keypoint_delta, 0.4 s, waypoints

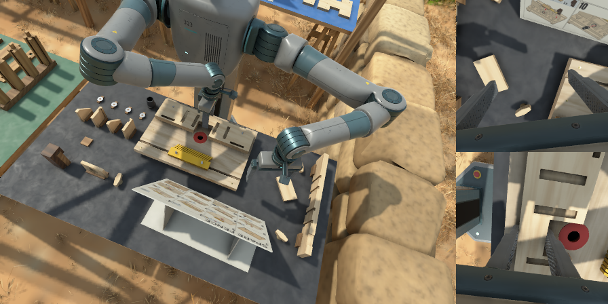R 25 877 627, -1 100 0, -35 0 -94, 46. L 247 806 340, 0 100 0, -100 0 -3, 128. Base. Camera 1748, 11 87 48, 99 -13 0

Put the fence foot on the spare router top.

R501505501497501489504500508 L500500500 B500500500
